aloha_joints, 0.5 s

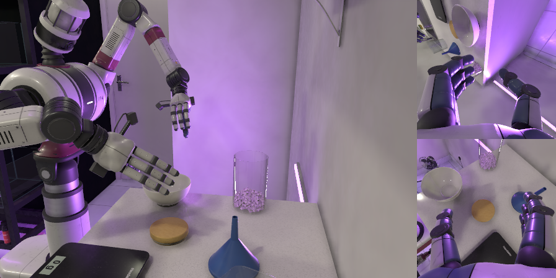R joints 126 89 65 117 110 51 -122, 517 -337 184, 52 53 -67, 78 -61 13, 126, tips 0 -75 145, 23 74 147, 0 74 147, -23 74 147. L joints 160 11 2 125 -113 34 34, 482 111 172, 26 -65 -71, 0 74 -67, 45, tips 0 33 145, 23 -31 146, 0 -31 146, -23 -31 147. Torso joints 224. Camera 782 -1002 487, -18 94 -29, 98 18 0
[2.788, 0.186, 0.044, 2.189, -1.969, 0.590, 0.585, 0.36, 0.000, 0.033, 0.145, 0.023, -0.031, 0.146, 0.000, -0.031, 0.146, -0.023, -0.031, 0.147, 2.200, 1.545, 1.136, 2.041, 1.924, 0.887, -2.133, 1.00, 0.000, -0.075, 0.145, 0.023, 0.074, 0.147, 0.000, 0.074, 0.147, -0.023, 0.074, 0.147, 0.224]

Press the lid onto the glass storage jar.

[2.792, 0.182, 0.027, 2.182, -1.984, 0.606, 0.594, 0.36, 0.000, 0.032, 0.145, 0.023, -0.031, 0.147, 0.000, -0.031, 0.146, -0.023, -0.031, 0.147, 2.056, 1.329, 1.038, 1.864, 2.083, 0.846, -2.311, 1.00, 0.000, -0.075, 0.145, 0.023, 0.074, 0.147, 0.000, 0.074, 0.147, -0.023, 0.074, 0.147, 0.224]
